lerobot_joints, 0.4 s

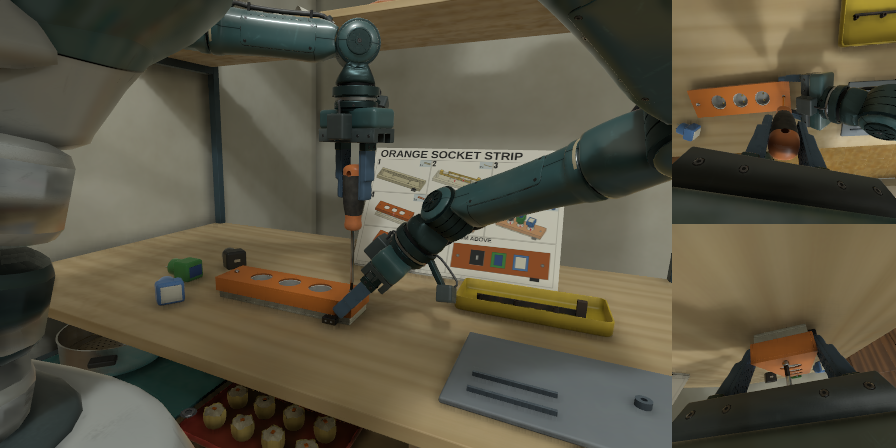R joints 53 46 -85 88 103 -36 -58, 467 -118 30, 14 67 -73, -98 20 0, 78. L joints 90 -9 -96 63 92 -85 -138, 468 -115 206, 2 0 -100, -50 -87 -1, 33. Torso joints 463. Base. Camera -140 -244 281, 95 25 -20, 25 -97 1
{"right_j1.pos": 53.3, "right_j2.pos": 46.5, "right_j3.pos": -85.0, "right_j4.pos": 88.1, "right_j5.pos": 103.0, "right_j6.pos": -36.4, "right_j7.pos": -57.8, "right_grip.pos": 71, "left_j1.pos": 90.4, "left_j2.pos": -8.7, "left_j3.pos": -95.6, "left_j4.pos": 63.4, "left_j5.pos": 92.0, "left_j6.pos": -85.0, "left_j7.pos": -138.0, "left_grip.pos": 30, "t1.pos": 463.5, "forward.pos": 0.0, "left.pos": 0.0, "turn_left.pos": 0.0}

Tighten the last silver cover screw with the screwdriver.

{"right_j1.pos": 53.6, "right_j2.pos": 46.6, "right_j3.pos": -85.2, "right_j4.pos": 88.5, "right_j5.pos": 102.7, "right_j6.pos": -36.5, "right_j7.pos": -57.0, "right_grip.pos": 62, "left_j1.pos": 91.8, "left_j2.pos": -8.8, "left_j3.pos": -95.4, "left_j4.pos": 63.5, "left_j5.pos": 93.1, "left_j6.pos": -85.7, "left_j7.pos": -126.2, "left_grip.pos": 0, "t1.pos": 461.1, "forward.pos": -0.2, "left.pos": -0.1, "turn_left.pos": 0.0}
